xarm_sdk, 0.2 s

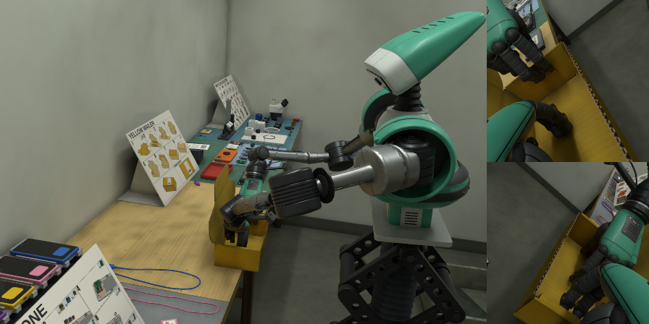R 425 -90 857, 0 0 -100, -3 100 0, 3, tips 14 36 123, 22 55 124, 2 55 123, -10 43 56, -22 42 51. L 437 51 817, 0 -1 -100, -10 99 -1, 72, tips 15 -3 125, 24 -90 125, 6 -90 125, -10 -40 66, -21 -39 60. Base. Camera 204 1251 1540, 18 -92 -33, -97 -22 6
right.set_servo_cartesian([425.2, -89.9, 856.9, -179.9, 0.1, -178.1])
right.set_gripper_position(30)
right.move_thumb(14.4, 36.2, 123.1)
right.move_index(22.5, 54.5, 123.5)
right.move_middle(2.4, 54.7, 123.3)
right.move_ring(-10.0, 43.1, 55.7)
right.move_little(-22.2, 41.8, 50.5)
left.set_servo_cartesian([436.7, 50.7, 817.1, -179.4, 0.2, -174.0])
left.set_gripper_position(638)
left.move_thumb(15.1, -3.1, 124.6)
left.move_index(23.7, -90.1, 125.3)
left.move_middle(5.8, -90.4, 125.4)
left.move_ring(-9.6, -39.9, 65.7)
left.move_little(-21.4, -39.0, 59.7)
base.move(0.0, 0.0, 0.0)

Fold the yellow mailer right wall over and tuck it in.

right.set_servo_cartesian([427.7, -89.2, 856.0, -179.9, 0.0, -178.2])
right.set_gripper_position(0)
right.move_thumb(15.3, 44.8, 119.7)
right.move_index(21.8, 51.0, 122.0)
right.move_middle(3.3, 50.7, 121.3)
right.move_ring(-10.2, 43.4, 56.2)
right.move_little(-21.9, 41.8, 50.4)
left.set_servo_cartesian([434.6, 52.1, 803.6, -179.8, -0.5, -174.6])
left.set_gripper_position(506)
left.move_thumb(12.2, -12.3, 124.8)
left.move_index(23.7, -89.9, 125.4)
left.move_middle(7.2, -95.5, 126.4)
left.move_ring(-9.6, -40.7, 65.0)
left.move_little(-21.2, -39.0, 59.7)
